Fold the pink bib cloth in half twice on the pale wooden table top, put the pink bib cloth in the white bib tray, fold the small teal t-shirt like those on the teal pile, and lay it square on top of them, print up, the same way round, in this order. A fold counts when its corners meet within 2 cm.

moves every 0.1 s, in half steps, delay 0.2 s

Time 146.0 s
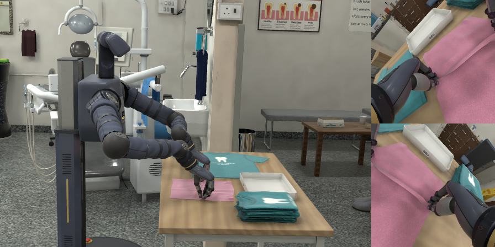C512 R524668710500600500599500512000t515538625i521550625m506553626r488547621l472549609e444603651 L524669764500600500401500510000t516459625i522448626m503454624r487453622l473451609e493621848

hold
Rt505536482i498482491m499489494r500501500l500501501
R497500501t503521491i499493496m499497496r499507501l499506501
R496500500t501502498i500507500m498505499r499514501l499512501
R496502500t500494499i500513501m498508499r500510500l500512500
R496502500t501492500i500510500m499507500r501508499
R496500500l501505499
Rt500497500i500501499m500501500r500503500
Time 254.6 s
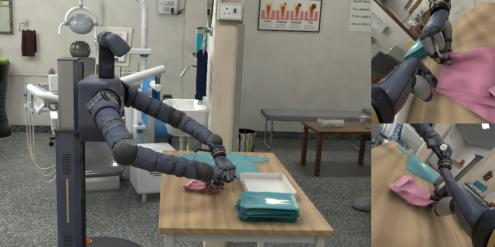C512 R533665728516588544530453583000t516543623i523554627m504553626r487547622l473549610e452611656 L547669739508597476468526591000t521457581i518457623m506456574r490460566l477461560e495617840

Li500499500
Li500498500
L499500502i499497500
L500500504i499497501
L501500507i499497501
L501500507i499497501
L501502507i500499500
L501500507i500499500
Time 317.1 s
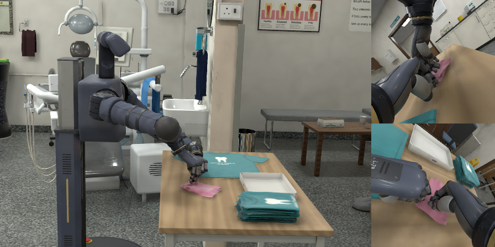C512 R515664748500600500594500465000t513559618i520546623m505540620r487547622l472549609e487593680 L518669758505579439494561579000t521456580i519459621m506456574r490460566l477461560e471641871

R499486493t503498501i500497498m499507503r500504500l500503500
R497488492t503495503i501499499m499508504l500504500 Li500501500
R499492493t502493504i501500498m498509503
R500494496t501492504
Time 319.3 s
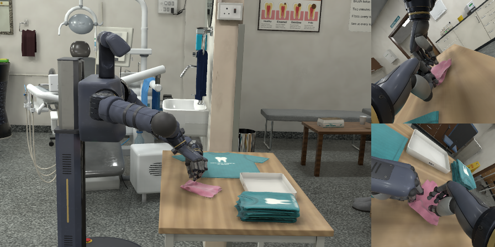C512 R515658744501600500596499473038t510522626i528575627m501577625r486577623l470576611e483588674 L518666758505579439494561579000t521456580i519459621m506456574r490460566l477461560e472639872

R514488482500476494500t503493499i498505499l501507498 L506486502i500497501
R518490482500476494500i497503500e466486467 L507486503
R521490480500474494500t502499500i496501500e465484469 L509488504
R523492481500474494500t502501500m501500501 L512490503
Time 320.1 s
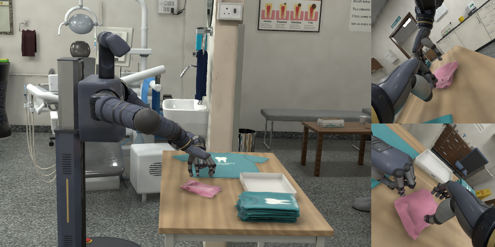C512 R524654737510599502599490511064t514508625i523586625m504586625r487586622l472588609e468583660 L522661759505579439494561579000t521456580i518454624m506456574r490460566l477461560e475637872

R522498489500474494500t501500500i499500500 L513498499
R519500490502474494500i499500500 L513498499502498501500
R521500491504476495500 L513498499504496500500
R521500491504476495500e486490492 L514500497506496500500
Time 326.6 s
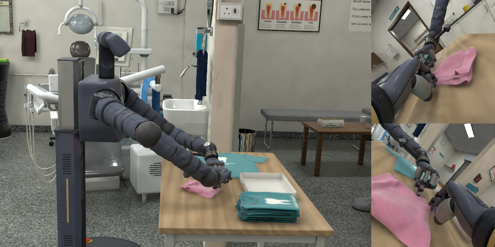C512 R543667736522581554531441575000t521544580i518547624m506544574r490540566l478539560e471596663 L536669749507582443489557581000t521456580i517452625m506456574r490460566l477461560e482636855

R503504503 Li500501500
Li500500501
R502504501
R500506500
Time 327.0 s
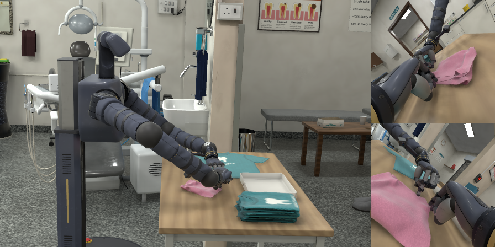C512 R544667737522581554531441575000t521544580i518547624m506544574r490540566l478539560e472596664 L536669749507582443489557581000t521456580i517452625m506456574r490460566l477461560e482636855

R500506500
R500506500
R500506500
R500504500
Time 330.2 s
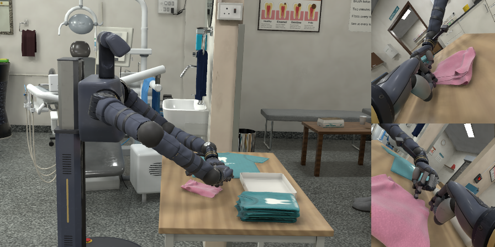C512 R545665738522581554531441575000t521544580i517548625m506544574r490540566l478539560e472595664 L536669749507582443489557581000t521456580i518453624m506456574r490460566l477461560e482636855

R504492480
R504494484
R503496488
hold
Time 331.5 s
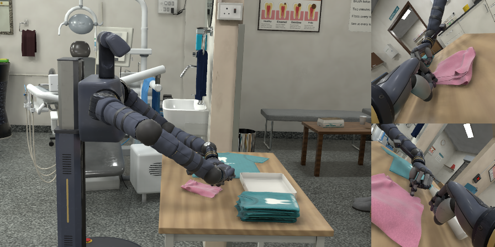C512 R546663734522581554531442575000t521544580i517548625m506544574r490540566l478539560e471594663 L536669749507582443489557581000t521456580i518453624m506456574r490460566l477461560e482636855

R493510506
R494510504
R496510505
R498512504
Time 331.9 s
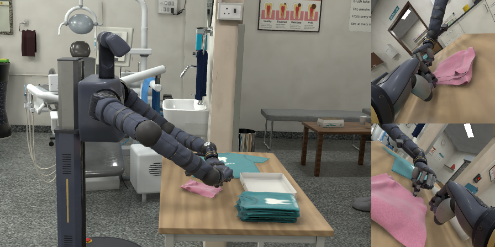C512 R544665735522581554531441575000t521544580i517548625m506544574r490540566l478539560e471595663 L536669749507582443489557581000t521456580i518453624m506456574r490460566l477461560e482636855

R498514504
R499514502
R499512502
R499510502
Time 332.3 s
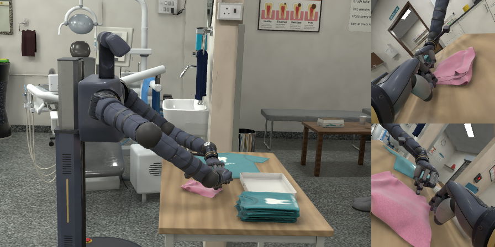C512 R544668736522581554531442575000t521544580i517548625m506544574r490540566l478539560e471597664 L536669749507582443489557581000t521456580i518453624m506456574r490460566l477461560e482636855

R500506500
R501504498
hold
hold
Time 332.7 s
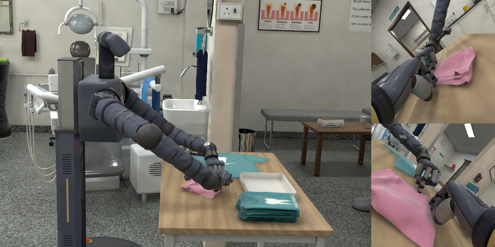C512 R544670736522581554531441575000t521544580i517548625m506544574r490540566l478539560e472598664 L536669749507582443489557581000t521456580i518453624m506456574r490460566l477461560e482636855

R500502500
R501502503i500499500
R500502504
R502502505
R501502507
R501504507
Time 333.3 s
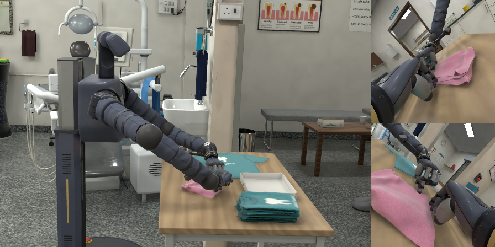C512 R544670736522581554531441575000t521544580i517547624m506544574r490540566l478539560e472598665 L536669749507582443489557581000t521456580i518453624m506456574r490460566l477461560e482636855

R501504507
R501504507
R501504509
R501504509
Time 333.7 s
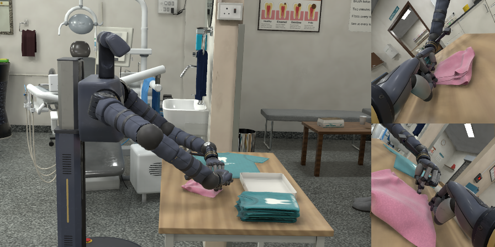C512 R544670738522581554531441575000t521544580i517547624m506544574r490540566l478539560e472598665 L536669749507582443489557581000t521456580i518453624m506456574r490460566l477461560e482636855

R501504509i500502501
R501504509
hold
R500502506
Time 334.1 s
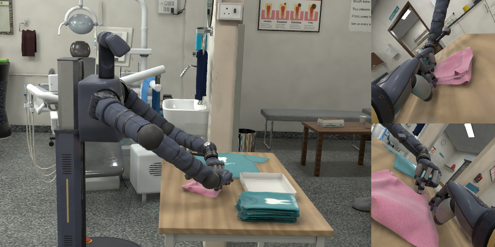C512 R545670739522581554531441575000t521544580i517548625m506544574r490540566l478539560e473599666 L536669749507582443489557581000t521456580i518453624m506456574r490460566l477461560e482636855

R500502506
Re507496505
hold
hold
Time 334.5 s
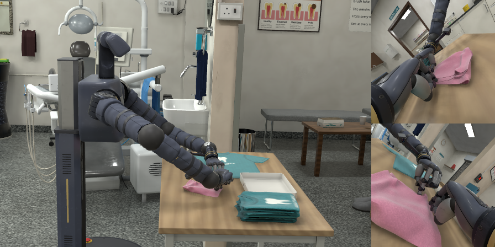C512 R545670740522581554531441575000t521544580i517549625m506544574r490540566l478539560e474598666 L536669749507582443489557581000t521456580i518453624m506456574r490460566l477461560e482636855

Ri499499500
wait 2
R502498501
R500494500
R500490500
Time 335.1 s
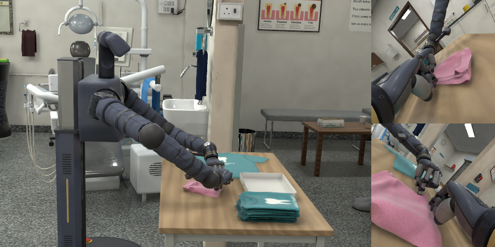C512 R545670740522581554531441575000t521544580i517548625m506544574r490540566l478539560e474598666 L536669749507582443489557581000t521456580i518453624m506456574r490460566l477461560e482636855

R501484498i500501500
R502482496
R501480492
R503482486
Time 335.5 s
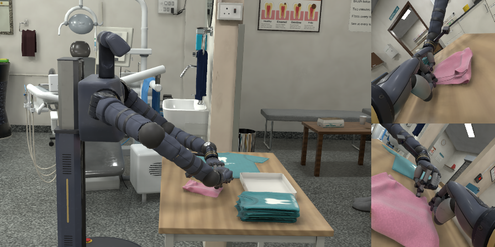C512 R545667740522581554531442575000t521544580i517546624m506544574r490540566l478539560e473596665 L536669749507582443489557581000t521456580i518453624m506456574r490460566l477461560e482636855

R506484481i500502501
R506486479
R506490479
R507494483
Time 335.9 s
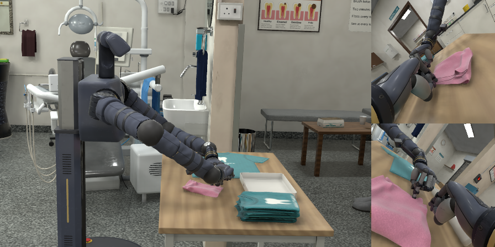C512 R546663737522581554531442575000t521544580i518546624m506544574r490540566l478539560e472594664 L536669749507582443489557581000t521456580i518453624m506456574r490460566l477461560e482636855

R505496489
hold
hold
R500500500
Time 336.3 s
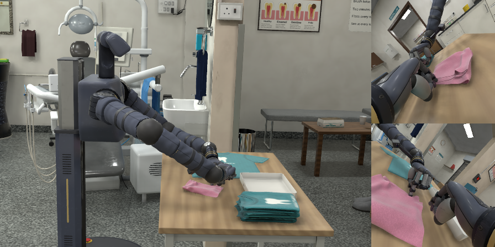C512 R547662733522581554531441575000t521544580i518548625m506544574r490540566l478539560e472593664 L536669749507582443489557581000t521456580i518453624m506456574r490460566l477461560e482636855

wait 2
L499496502
L498490504
L500486504
L501484507
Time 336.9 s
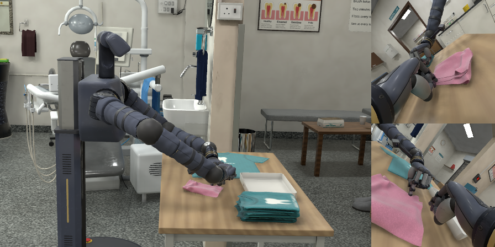C512 R547662733522581554531441575000t521544580i518548625m506544574r490540566l478539560e472593664 L536668749507582443489557581000t521456580i518453624m506456574r490460566l477461560e482636856

L503484508
L510484508
L516486509
L521486511
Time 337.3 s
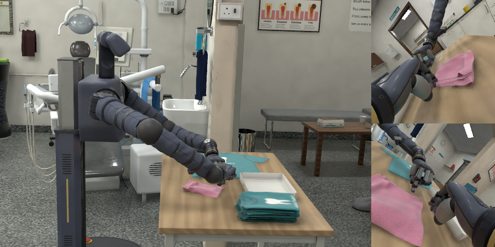C512 R547662733522581554531441575000t521544580i518548625m506544574r490540566l478539560e472593664 L537664751507582443489557581000t521456580i518453624m506456574r490460566l477461560e483634858

L526488511
L530490510
L533494509
L532496507
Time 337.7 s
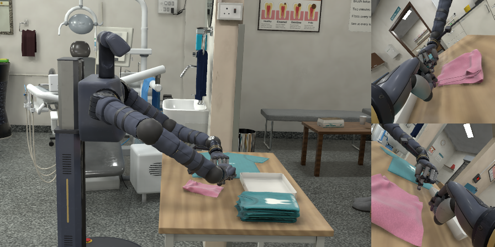C512 R547662733522581554531441575000t521544580i518548625m506544574r490540566l478539560e472593664 L543662753507582443489557581000t521456580i518453624m506456574r490460566l477461560e485632856

L526498506
L517500505
L509500504
hold
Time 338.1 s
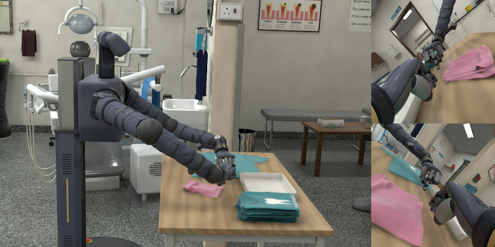C512 R547662733522581554531441575000t521544580i518548625m506544574r490540566l478539560e472593664 L549662754507582443489557581000t521456580i518453624m506456574r490460566l477461560e487631853

hold
R499498502 L496500498
R498500504 L492500499
R498500506 L486500497
R499500508 L483502495
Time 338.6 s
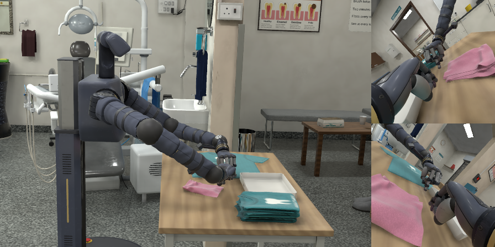C512 R547662733522581554531441575000t521544580i518548625m506544574r490540566l478539560e472593664 L549661754507582443489557581000t521456580i518453624m506456574r490460566l477461560e486631853

R498502510 L478504495
R495504511 L478504495
R496504509 L481504494
R499504508 L483506495
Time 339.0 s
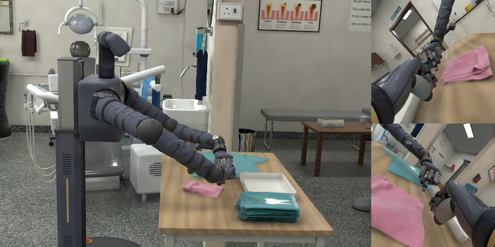C512 R546663735522581554531442575000t521544580i518548625m506544574r490540566l478539560e472593664 L545662753507582443489557581000t521456580i518453624m506456574r490460566l477461560e485632856

R499506508 L484508496
R497508507 L487508495
R497508507 L487510495
R498510506 L488512493
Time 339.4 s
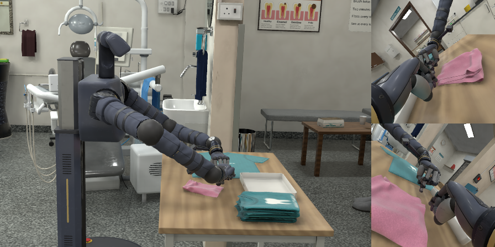C512 R546664737522581554531442575000t521544580i518548625m506544574r490540566l478539560e473594665 L541664752507582443489557581000t521456580i518453624m506456574r490460566l477461560e484633857

R498514506 L491516494
R497518503 L493516495
R497518501 L496516498
R499516502 L498512499
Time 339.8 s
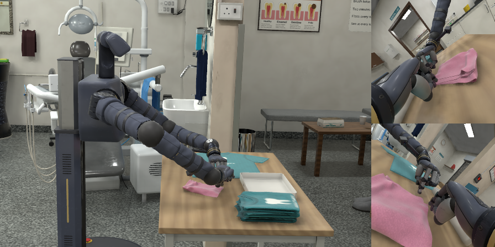C512 R546666738522581554531441575000t521544580i518548625m506544574r490540566l478539560e473597665 L539667751507582443489557581000t521456580i518453624m506456574r490460566l477461560e483635856

R500512500 L500508500
R500508500 L500506500
hold
Ri499500500
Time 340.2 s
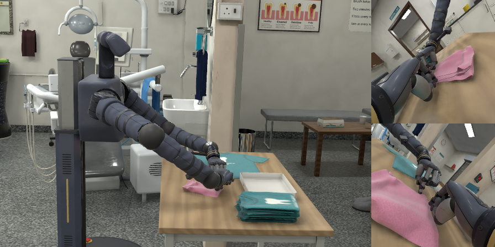C512 R545670738522581554531441575000t521544580i518548625m506544574r490540566l478539560e474598666 L539669751507582443489557581000t521456580i518453624m506456574r490460566l477461560e482636855

hold
hold
L502502501
hold
L500504500i499499500
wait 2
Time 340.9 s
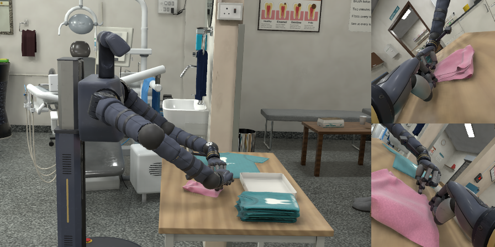C512 R545670738522581554531441575000t521544580i517548625m506544574r490540566l478539560e473598666 L538669751507582443489557581000t521456580i517453624m506456574r490460566l477461560e482636855

Li499497501
R501502503
R500502504i500499500
R500502506
R497502507
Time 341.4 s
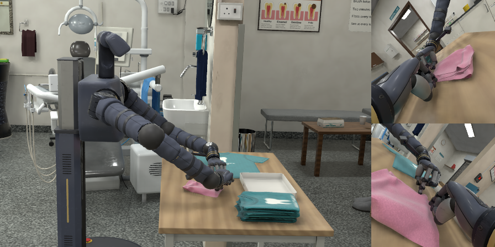C512 R545670739522581554531441575000t521544580i517548625m506544574r490540566l478539560e474598666 L538670751507582443489557581000t521456580i517450625m506456574r490460566l477461560e482636855

R496502509 Li500501500
R499502508
R499502508 Li500502499
R497502507
